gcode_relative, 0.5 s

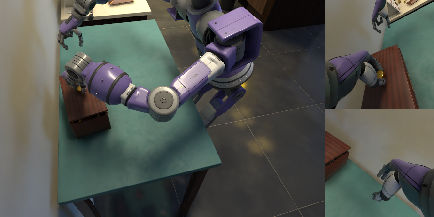R 568 -297 152, 0 0 -100, 100 0 0, 51, tips 15 13 124, 24 80 125, 6 80 125, -10 40 66. L 582 1 144, 0 0 -100, -39 92 0, 20, tips 16 -30 124, 23 -66 125, 6 -65 125, -10 -43 56. Base. Camera 537 707 820, -26 -57 -77, -93 37 4

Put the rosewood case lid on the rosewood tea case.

T1 G91 G1 X0.0 Y0.0 Z0.0 A0.0 B0.0 C0.0 S50.9
T2 G91 G1 X-1.9 Y2.6 Z-8.0 A0.1 B4.1 C-1.0 S4.7
